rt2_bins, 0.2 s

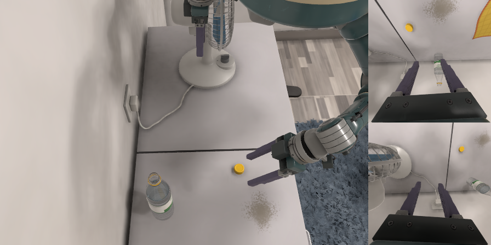R 294 51 1167, 2 5 -100, 11 99 5, 46. L 179 365 1046, 61 -10 -78, 5 99 -9, 58. Camera 303 762 1813, 5 -58 -82, -100 0 -6

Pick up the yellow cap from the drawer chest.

0 129 134 120 127 127 161 108 124 119 111 74 131 187 70
